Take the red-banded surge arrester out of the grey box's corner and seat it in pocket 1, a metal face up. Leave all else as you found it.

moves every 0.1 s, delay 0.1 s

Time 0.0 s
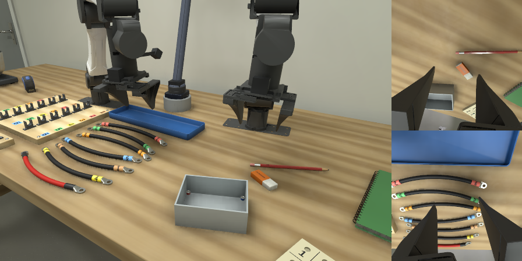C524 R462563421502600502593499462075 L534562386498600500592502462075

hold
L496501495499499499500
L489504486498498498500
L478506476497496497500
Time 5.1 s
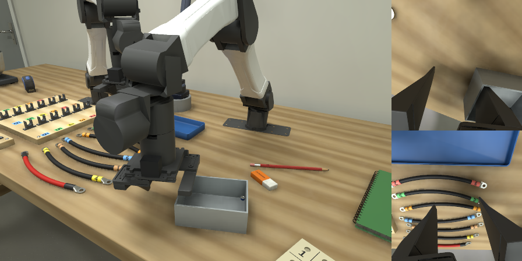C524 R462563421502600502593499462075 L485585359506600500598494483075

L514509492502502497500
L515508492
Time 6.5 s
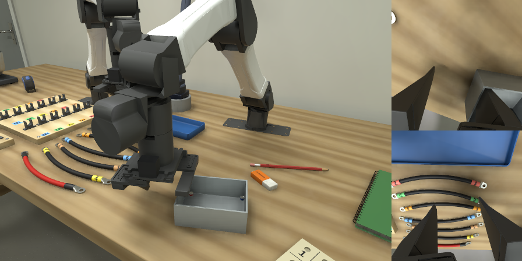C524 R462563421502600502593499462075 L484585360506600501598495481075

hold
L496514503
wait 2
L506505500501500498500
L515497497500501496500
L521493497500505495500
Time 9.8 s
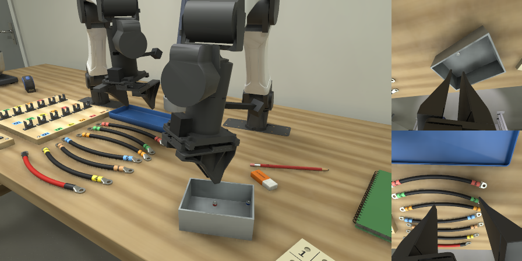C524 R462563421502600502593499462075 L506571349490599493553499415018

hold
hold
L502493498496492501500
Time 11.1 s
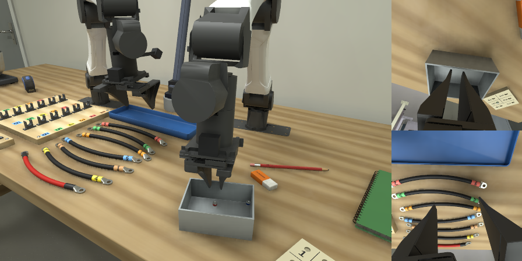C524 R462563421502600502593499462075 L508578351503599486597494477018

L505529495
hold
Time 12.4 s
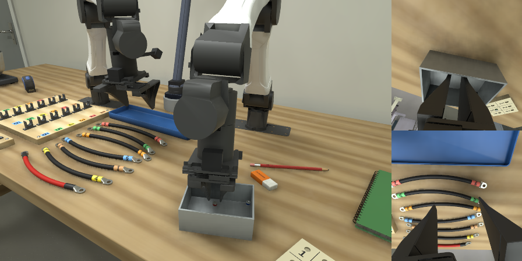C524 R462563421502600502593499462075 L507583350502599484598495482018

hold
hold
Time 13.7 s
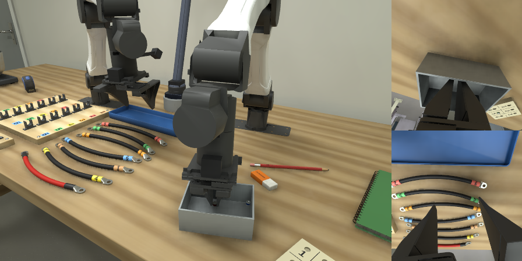C524 R462563421502600502593499462075 L507585349503599484598494481009

hold
hold
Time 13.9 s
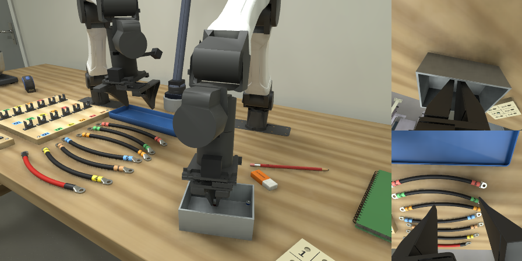C524 R462563421502600502593499462075 L507585349503599484598494481007

hold
L500490500499500501500
L499480499497500501500
L500471499
L501462499
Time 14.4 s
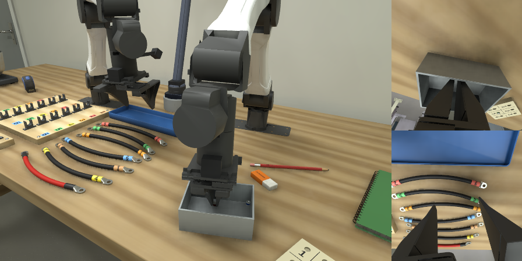C524 R462563421502600502593499462075 L507585349503599484598494481007

L504451496
L508445493
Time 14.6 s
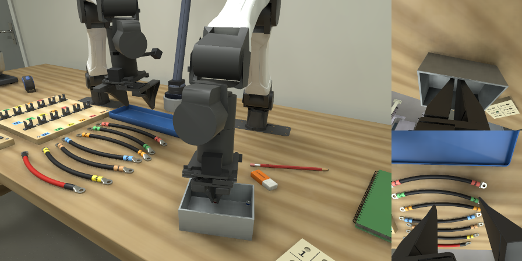C524 R462563421502600502593499462075 L508583350503599485598494481007

L515456490500500501500
L526473487504499501500
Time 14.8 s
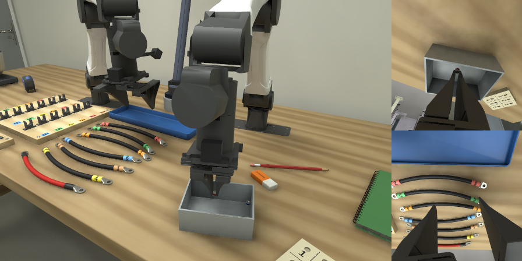C524 R462563421502600502593499462075 L507577348502598483598495482007

L541487479506498500500
L552499472507497500500
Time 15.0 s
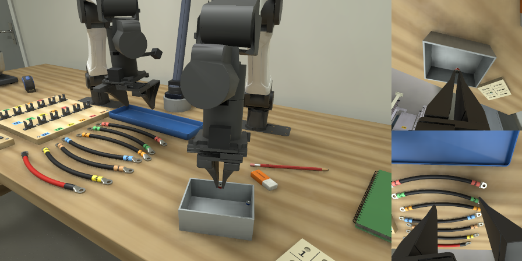C524 R462563421502600502593499462075 L511571344502598481599495483007

L558510467507497500500
L558514467507498500500
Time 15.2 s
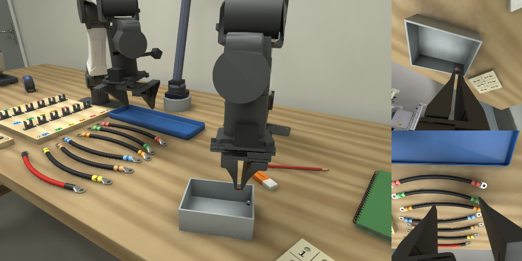C524 R462563421502600502593499462075 L518570338502598481599495487007

L555513467505498501500
L548511469504499502500
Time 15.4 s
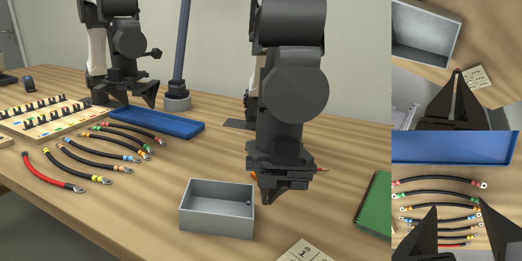C524 R462563421502600502593499462075 L528572332504598483599495491007

L538516476505500502500
L527524486
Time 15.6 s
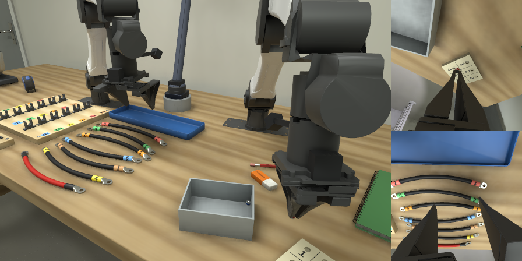C524 R462563421502600502593499462075 L535572325504598481600495494007

L515536497
L506544505508503502500
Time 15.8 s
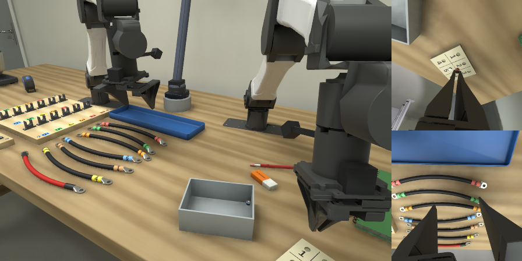C524 R462563421502600502593499462075 L540574322504598481600495495007

L500541505507503502500
L498536502
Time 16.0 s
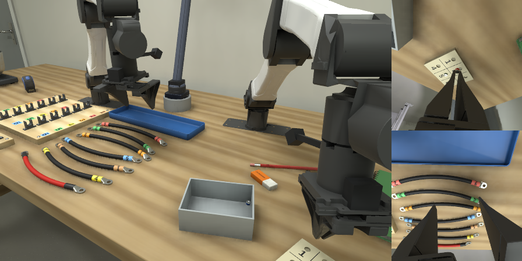C524 R462563421502600502593499462075 L541578323504599485600495494007

L498529499
hold
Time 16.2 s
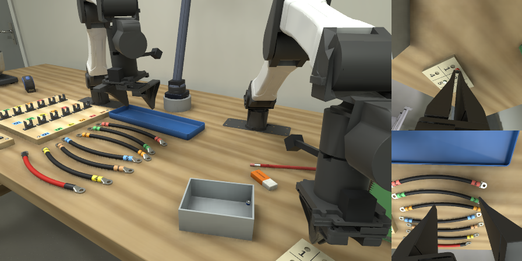C524 R462563421502600502593499462075 L542582324504599487600495494007

hold
hold
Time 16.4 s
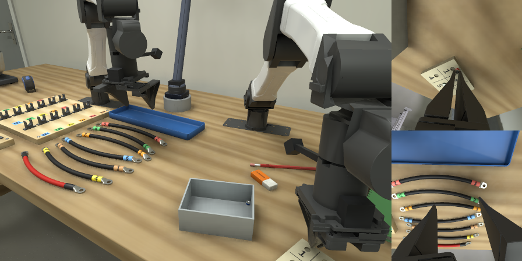C524 R462563421502600502593499462075 L542583324504599487600495494007

hold
hold
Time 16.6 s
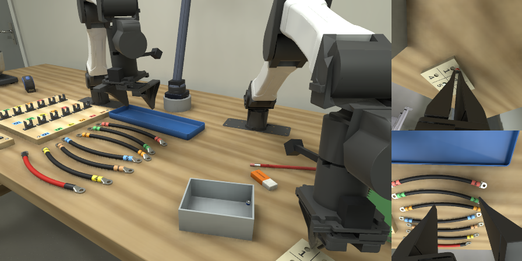C524 R462563421502600502593499462075 L542583323504599487600495494007

hold
L492507504503500501500
L487500508503498500500
L487499509
L488499508
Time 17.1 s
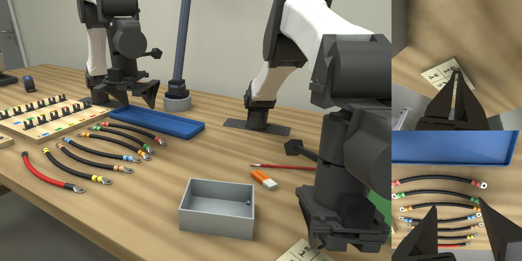C524 R462563421502600502593499462075 L541583323504599487600495493007

L491499501500498500500
L495499494496498501500
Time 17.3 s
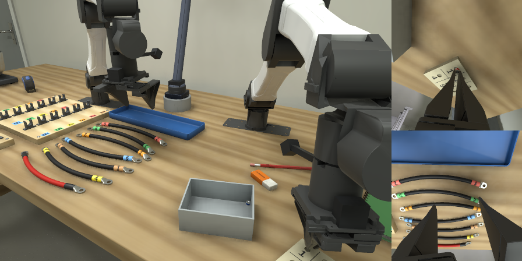C524 R462563421502600502593499462075 L539583323504599487600495494007

L497499492
hold
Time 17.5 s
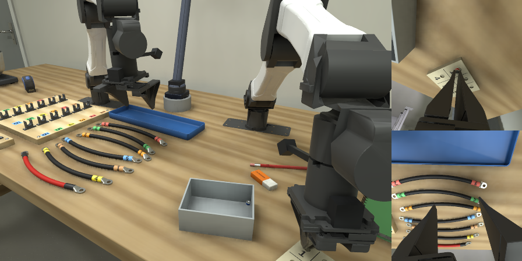C524 R462563421502600502593499462075 L538583324504599487600495494007

hold
hold
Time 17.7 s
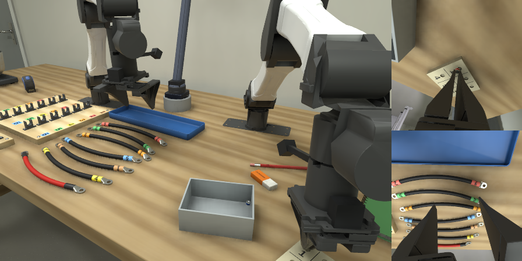C524 R462563421502600502593499462075 L538583323504599486600495494007

L498499494
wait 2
L503499498498499498500
L508499501500499496500
L509498501500499495500
hold
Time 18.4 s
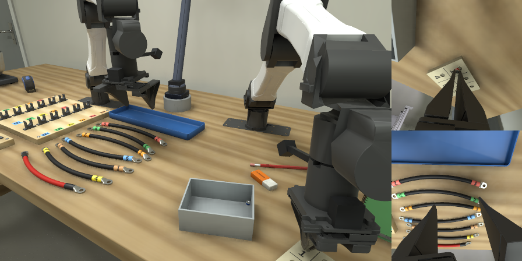C524 R462563421502600502593499462075 L539583323504599486600495494007

hold
hold
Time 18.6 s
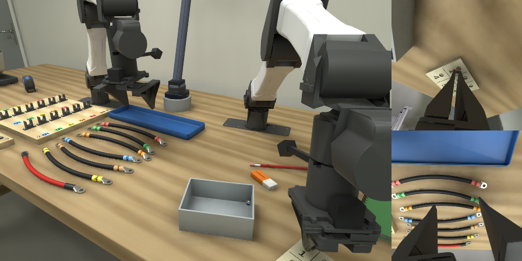C524 R462563421502600502593499462075 L539583323505599486600494495007

hold
hold
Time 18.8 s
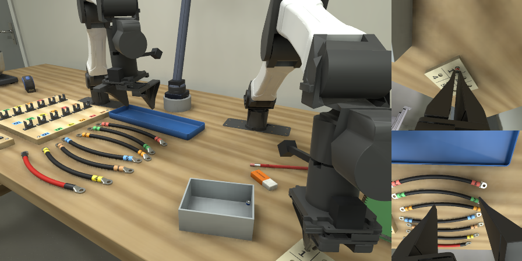C524 R462563421502600502593499462075 L540583323506599486600493495007

hold
L502508503503500499500
L501516505505500500500
L500518505
hold
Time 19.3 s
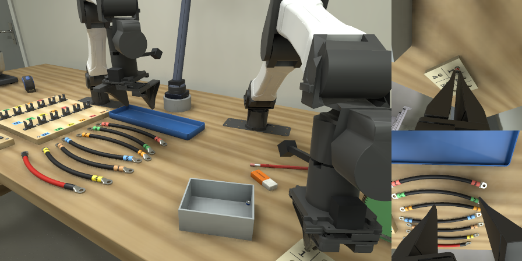C524 R462563421502600502593499462075 L540583323506599486600493495007

L500517505
hold
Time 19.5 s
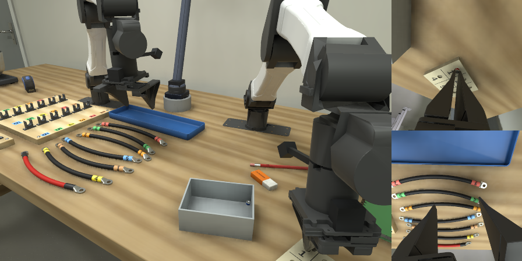C524 R462563421502600502593499462075 L540584323506599487600493495007

hold
L500498501500500500500
L500484497496500500500
L500481497495500500500
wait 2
L500482497
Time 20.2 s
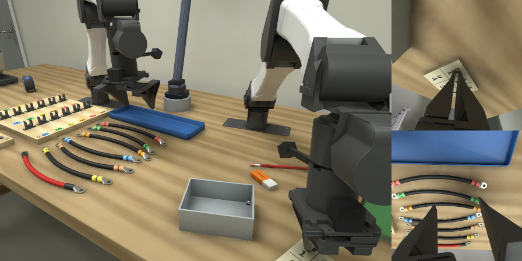C524 R462563421502600502593499462075 L540583323506599486600493495007

hold
hold
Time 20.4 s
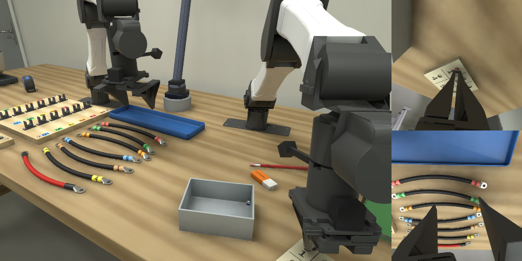C524 R462563421502600502593499462075 L540583323506599486600493495007

hold
L500481502497498501500
L500479505499497501500
L499479506
L499479505498497501500
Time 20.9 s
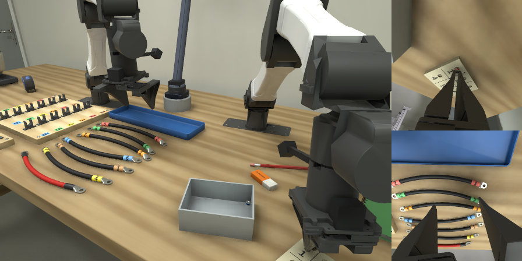C524 R462563421502600502593499462075 L540583323506599486600493495007

L499479496494497501500
L498479488491497501500
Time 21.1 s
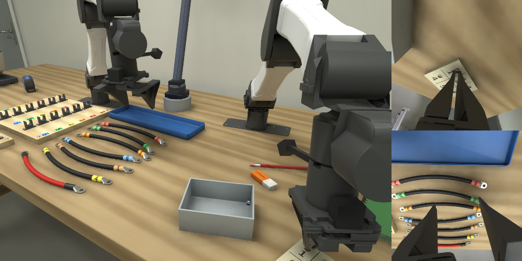C524 R462563421502600502593499462075 L540583324506599487600493495007

L498480486490498501500
hold
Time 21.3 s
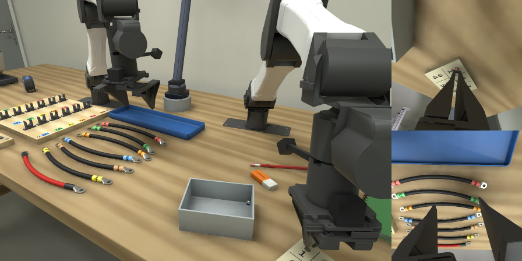C524 R462563421502600502593499462075 L540582323506599486600493496007

hold
L499483489
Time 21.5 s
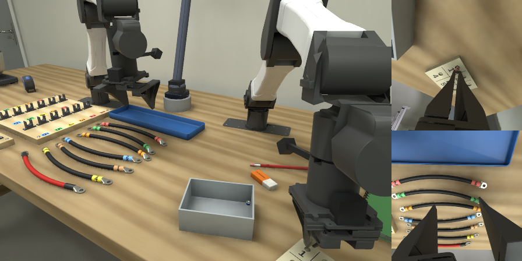C524 R462563421502600502593499462075 L540582323506599485600493496007

hold
hold
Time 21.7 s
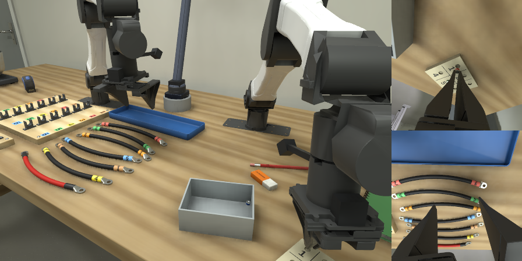C524 R462563421502600502593499462075 L540582322506599484600493496007

hold
L501490496497499501500
L502496499499500500500
L502498500500500500500
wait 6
L501498495498500500500
L500498490496500500500
hold
L500498491
L501498499499500500500
L502498506503500500500
L502498508
hold
hold
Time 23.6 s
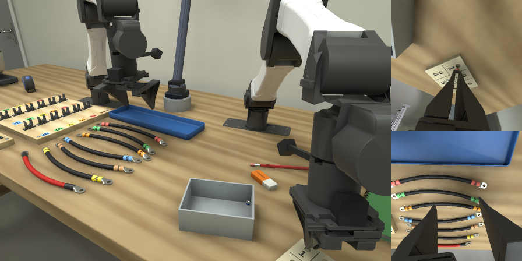C524 R462563421502600502593499462075 L540582322506599484600493496007

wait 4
L501511506505500500500
L501522505506500500500
L501525505
hold
